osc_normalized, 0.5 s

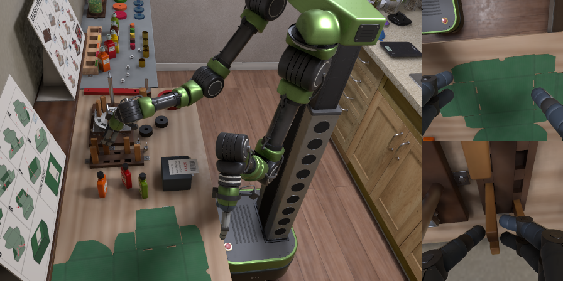R 710 -10 102, 49 0 -87, 0 100 0, 16, tips 0 -17 146, 12 16 147, -12 16 147. L 342 510 263, 0 0 -100, 17 99 0, 90, tips 0 54 145, 12 -53 147, -12 -53 147. Base. Camera 550 1103 1170, -17 -70 -69, -98 15 9

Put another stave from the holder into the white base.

[-0.001, -0.001, -0.005, -0.014, 0.007, 0.000, 1.00, 0.000, 0.037, -0.015, 0.000, -0.026, -0.009, 0.000, -0.026, -0.012, 0.000, 0.000, 0.000, 0.000, 0.000, 0.000, -0.43, 0.000, 0.000, 0.000, 0.000, 0.000, 0.000, 0.000, 0.000, 0.000, 0.000, 0.000, 0.000]
